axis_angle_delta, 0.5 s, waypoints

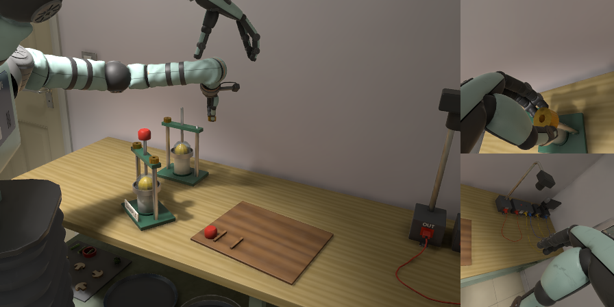R 509 -108 587, 0 0 -100, 100 0 0, 81, tips 13 -10 103, 18 89 104, 3 90 105. L 578 483 273, 1 -1 -100, -5 -100 1, 20, tips 13 -22 104, 20 -55 105, 5 -55 105. Base. Camera 368 -883 723, 18 90 -39, 98 -18 4

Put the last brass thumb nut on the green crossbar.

right position: 0.0 0.0 0.0; rotation: 0.52 0.85 -0.08 0.3
left position: -4.3 6.9 -0.8; rotation: 0.03 0.01 1.00 12.3; gripper: 0.6; thumb: 0.1 -1.1 -0.3; index: -0.1 0.6 -0.2; middle: 0.0 0.5 -0.2
base: 0.0 0.0 0.0
